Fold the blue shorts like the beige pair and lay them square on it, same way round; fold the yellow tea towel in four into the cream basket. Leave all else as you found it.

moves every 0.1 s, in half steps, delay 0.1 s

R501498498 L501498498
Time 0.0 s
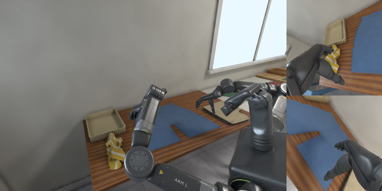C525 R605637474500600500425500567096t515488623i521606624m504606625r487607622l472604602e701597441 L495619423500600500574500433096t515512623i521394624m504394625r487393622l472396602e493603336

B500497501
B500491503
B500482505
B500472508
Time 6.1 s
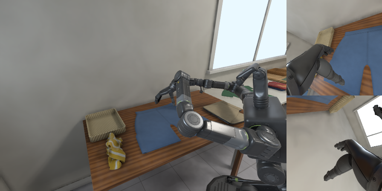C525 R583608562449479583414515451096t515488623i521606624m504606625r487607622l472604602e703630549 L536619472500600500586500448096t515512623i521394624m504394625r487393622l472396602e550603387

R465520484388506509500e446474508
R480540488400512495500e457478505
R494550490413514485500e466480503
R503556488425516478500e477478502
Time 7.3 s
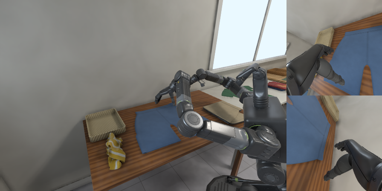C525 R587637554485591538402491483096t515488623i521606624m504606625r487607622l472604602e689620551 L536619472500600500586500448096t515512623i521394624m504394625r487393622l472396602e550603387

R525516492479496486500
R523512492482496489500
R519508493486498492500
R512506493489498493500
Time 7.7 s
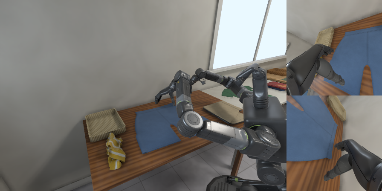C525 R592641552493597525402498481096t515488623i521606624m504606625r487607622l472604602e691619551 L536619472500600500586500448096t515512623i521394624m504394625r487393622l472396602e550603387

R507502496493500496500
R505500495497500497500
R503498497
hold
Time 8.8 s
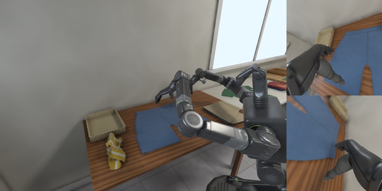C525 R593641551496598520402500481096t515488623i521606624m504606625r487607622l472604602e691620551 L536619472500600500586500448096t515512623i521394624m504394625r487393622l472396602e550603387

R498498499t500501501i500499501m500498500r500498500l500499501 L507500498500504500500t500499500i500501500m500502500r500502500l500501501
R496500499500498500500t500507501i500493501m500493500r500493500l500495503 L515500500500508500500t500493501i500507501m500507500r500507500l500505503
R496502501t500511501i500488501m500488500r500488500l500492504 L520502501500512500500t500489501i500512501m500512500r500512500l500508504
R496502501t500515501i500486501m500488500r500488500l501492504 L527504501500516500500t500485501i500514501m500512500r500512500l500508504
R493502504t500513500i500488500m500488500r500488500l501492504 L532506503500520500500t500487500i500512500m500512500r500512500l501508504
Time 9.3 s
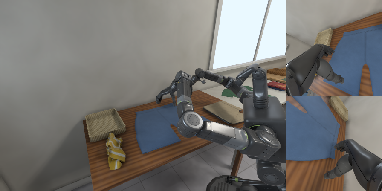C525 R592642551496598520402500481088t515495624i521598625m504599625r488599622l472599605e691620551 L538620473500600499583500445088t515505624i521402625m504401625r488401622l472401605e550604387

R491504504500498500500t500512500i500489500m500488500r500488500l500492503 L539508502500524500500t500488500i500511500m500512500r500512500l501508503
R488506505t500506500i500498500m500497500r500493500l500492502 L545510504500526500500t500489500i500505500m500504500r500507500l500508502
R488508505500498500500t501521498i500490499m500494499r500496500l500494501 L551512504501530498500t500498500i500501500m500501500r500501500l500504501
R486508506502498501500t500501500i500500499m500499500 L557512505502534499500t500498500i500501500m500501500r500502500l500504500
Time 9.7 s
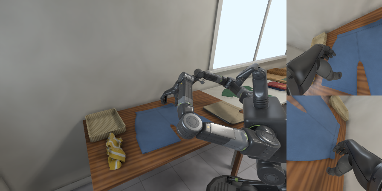C525 R591643553496598520402500480060t515510624i521584626m504585625r488584622l472588609e689620551 L545622474500600499574500432058t515489624i521416626m504415625r488415622l473412609e549606386

R485508508502496501500t500513498i500492499m500494499 L559514506500536500500t501484498i500510499m500506499r500502500
R483508508t499492500i500502500m500499500 L562516507500538500500t500501500i500501500m500502500l500501500
R485508508500498500500 L563516505500538500500i500498500m500501500
R485508508500498500500t500491501m500501501e485496500 L565518505501540498500e498516501
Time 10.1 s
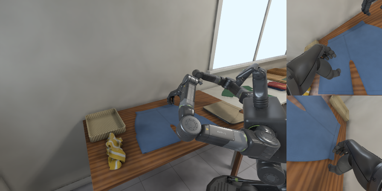C525 R588645555495598520402500478044t515521623i521578625m504581625r488583622l472585609e687621551 L556625475500600499556500417045t516480624i521422625m504418625r488417622l473415609e548609386

R485508508500496500500 L561518504501538498500t500503500
R485508508 L561518504500538500500
R485510508500498500500 L561520504500538500500
R483510508500498500500 L563518505500538500500
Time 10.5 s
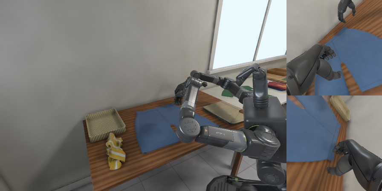C525 R585647557495598520403500476055t515512624i521582625m504582625r488583622l472585609e684621551 L569629477500600499532500405056t515489624i521418625m504417625r488417622l473415609e548612387

R483508508500496500500 L563520503501538498500
R486508506 L562520502501538498500
R485508508 L562520502502538499500
R485510508502498501500 L560520502502538501500
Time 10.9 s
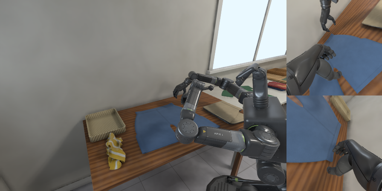C525 R581650559495598520403500474055t515512624i521582625m504582625r488583622l472585609e681622551 L581633478500600499506499400056t515489624i521418625m504417625r488417622l473415609e548616390

R483510508502496501500 L562522502500538500500
R485508508 L562522502500538500500
R485508508500496500500 L562522502500536500500
R485508508 L562524500500536500500
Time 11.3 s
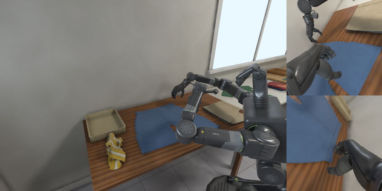C525 R578652561494598520404500472055t515512624i521582625m504582625r488583622l472585609e678622551 L593637479500600500481500402056t515489624i521418625m504417625r488417622l473415609e549621395

R483508508 L560524500500536500500
R483508508499498502500 L560526500501538498500
R486508506499496502500 L560526500501538498500
R486508506 L562526500500538500500e513520535
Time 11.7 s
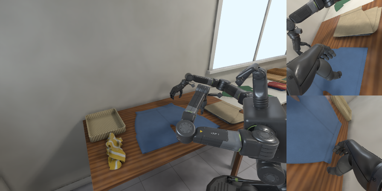C525 R575655563494598520404500471055t515512624i521582625m504582625r488583622l472585609e674623551 L604643480500600500457500410056t515489624i521418625m504417625r488417622l473415609e550625401

R485508508502498501500 L562526500500536500500e515516535
R485508508502498501500 L560526500500536500500
R485508508500496500500 L558528499501536498500
R484508506 L556528499501534498500
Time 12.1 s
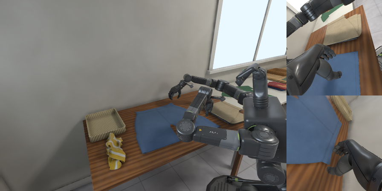C525 R572657565493598520405500469055t515512624i521582625m504582625r488583622l472585609e671624550 L616648480500600500435500424056t515489624i521418625m504417625r488417622l473415609e553629408

R486508506 L552526498500532500500
R488506505502498501500 L548522499500530500500
R490504506 L542518499500526500500
R491502504 L536518497500522500500
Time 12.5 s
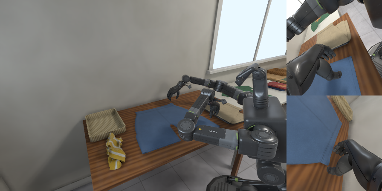C525 R569659567493598519406500467055t515512624i521582625m504582625r488583622l472585609e668625550 L627654480500600500420500440056t515489624i521418625m504417625r488417622l473415609e557633415

R493502502 L530514496500518500500
R496502501500498500500 L521510498500514500500
L517508498500510500500
R498500499
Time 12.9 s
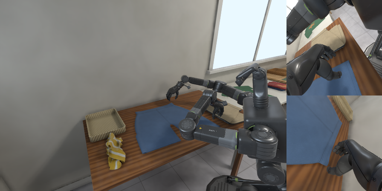C525 R567660568493598519406500466055t515512624i521582625m504582625r488583622l472585609e666626549 L633657480500600499413500451056t515489624i521418625m504417625r488417622l473415609e560636419

R499498498 L505500497
hold
hold
hold
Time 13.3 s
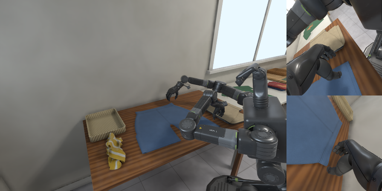C525 R567660568493598519406500466055t515512624i521582625m504582625r488583622l472585609e665626549 L634658480500600499412500453056t515489624i521418625m504417625r488417622l473415609e561636420

hold
L501496496
hold
hold
L501498496
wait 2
R501500496 L501502496
R499502498500498500500 L499508496
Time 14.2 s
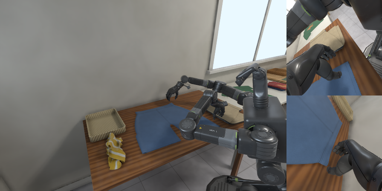C525 R567660568493598519406500466055t515512624i521582625m504582625r488583622l472585609e665626549 L634657480500600499412500453056t515489624i521418625m504417625r488417622l473415609e561636420

R497508497498498501500 L499516496502502501500
R495512496497498503500 L497520495
R497518497497498503500 L498524493500504500500
R497518497497496503500 L500526494
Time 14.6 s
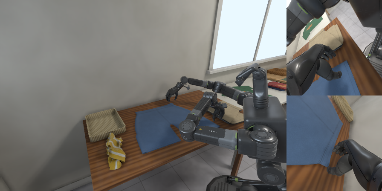C525 R566663568491598518407498464055t515512624i521582625m504582625r488583622l472585609e665627549 L634661480500600500411500454056t515489624i521418625m504417625r488417622l473415609e561638419

R497522497495496503500 L500528494500504500500
R497522497495496503500 L499528496
R501524498e498508499 L499530496
R501524496 L501530498
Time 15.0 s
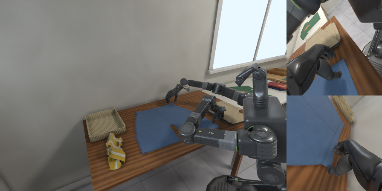C525 R565668568489598514408495462055t515512624i521582625m504582625r488583622l472585609e664630549 L633667479500600500410500456056t515489624i521418625m504417625r488417622l473415609e560642418

R501526498 L501530498
R501528496 L501528498
R501524498 L501524496
R501516496 L501518496
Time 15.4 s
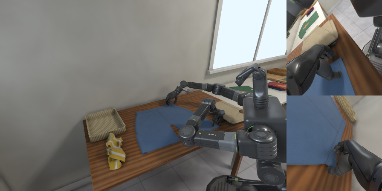C525 R565673568489598514408495462055t515512624i521582625m504582625r488583622l472585609e665632549 L633673479500600500410500456056t515489624i521418625m504417625r488417622l473415609e561646416

R501506498
L501502498
hold
hold
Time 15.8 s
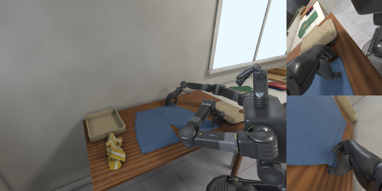C525 R565674568489598515408495462055t515511624i521582625m504582625r488583622l472585609e665632548 L633675479499600500410499456056t515489624i521418625m504417625r488417622l473415609e561647416

Rt500506500i500495500m500495500r500495500l500496500 Lt501495500i500505500m500505500r500505500l500504500
L501500498501502498500
Ri500495500m500495500r500495500l500496500 Lt500495500i500505500m500505500r500505500l500504500
R501506498499498502500i500495500m500495500r500495500l500496500 L501502498501500498500t500495500i500505500m500505500r500505500l500504500
Rm500495500r500495500l500496500 Li500505500m500505500r500505500l500504500
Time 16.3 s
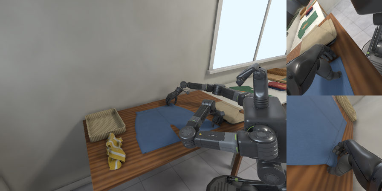C525 R565674568489598515408496462050t514512624i521578625m504577626r488578622l472581609e665632548 L633675479500600500410500457050t515488624i521422625m504422625r488422622l473419609e561647416

R502506499t501500500i500496500m500495500r500495500l500496500 Lt500495500i500505500m500505500r500505500l500504500
Ri500495500m500495500r500495500l500496500 Li500505500m500505500r500505500l500504500
Rm500495500r500495500l500496500 Lt501494500i500505500m500505500r500505500l500504500
Ri500495500m500494500r500495500l500496500 Li500505500m500505500r500505500l500504500
